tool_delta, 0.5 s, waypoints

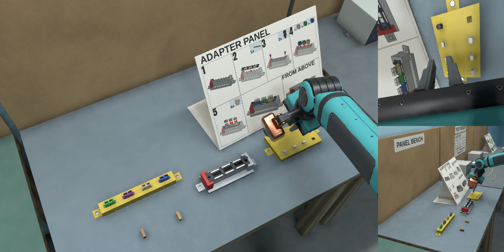R 299 895 635, -6 95 30, 45 30 -84, 22. Camera 965, 0 82 57, 100 0 0

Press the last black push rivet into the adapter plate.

R560503530466490500500
